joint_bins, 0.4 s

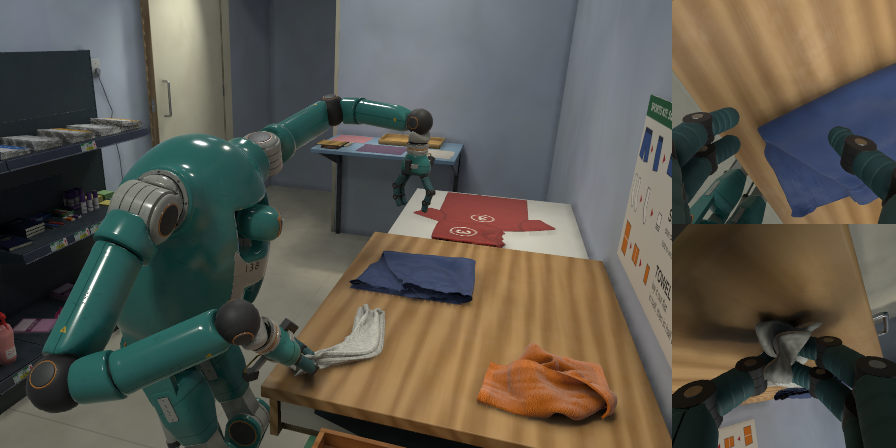R joints 4 49 9 132 84 -74 -114, 343 -214 880, 27 69 -68, -84 51 18, 1, tips 0 -9 144, 12 12 146, -12 7 146. L joints 102 98 -83 101 -74 88 -5, 434 430 1024, -1 0 -100, 87 -50 0, 66, tips 0 42 145, 12 -41 147, -12 -41 147. Torso joints 458. Base. Camera 641 -1070 1476, -26 91 -33, 96 29 3

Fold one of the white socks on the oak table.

129 128 128 128 128 128 129 5 128 126 129 128 128 128 128 129 129 128 128 128 128 128 128 128 133 128 128 128 128 128 128 128 128 128 128 128 128 128
